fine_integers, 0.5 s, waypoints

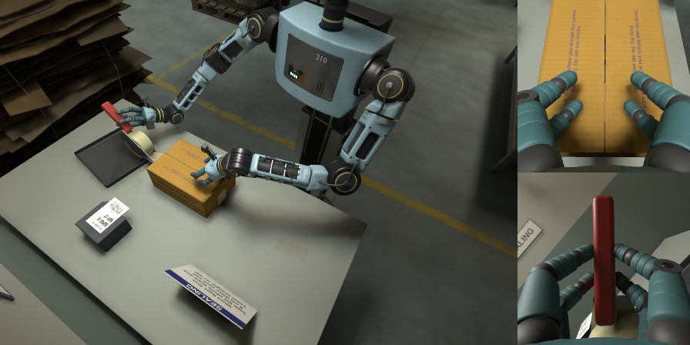R 546 -534 174, 93 -19 33, 14 -64 -76, 15, tips 19 -15 130, 19 16 130, -19 16 131, -19 -15 130. L 463 -132 141, 15 -69 -70, -98 -21 0, 55, tips 19 36 131, 19 -36 131, -19 -33 131, -19 32 130. Base. Camera 779 401 914, -46 -40 -79, -70 72 4
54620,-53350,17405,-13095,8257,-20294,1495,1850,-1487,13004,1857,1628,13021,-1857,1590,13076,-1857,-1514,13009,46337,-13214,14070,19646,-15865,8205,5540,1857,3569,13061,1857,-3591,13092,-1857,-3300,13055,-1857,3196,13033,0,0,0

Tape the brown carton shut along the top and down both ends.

54262,-51363,17463,-12728,9406,-19361,56,1859,1028,11787,1857,-2351,10133,-1857,-2605,9881,-1857,2193,10607,46253,-13131,13292,19692,-15873,8095,5603,1857,3593,13063,1857,-3642,13066,-1857,-4150,13155,-1857,4451,13135,-3,6,2
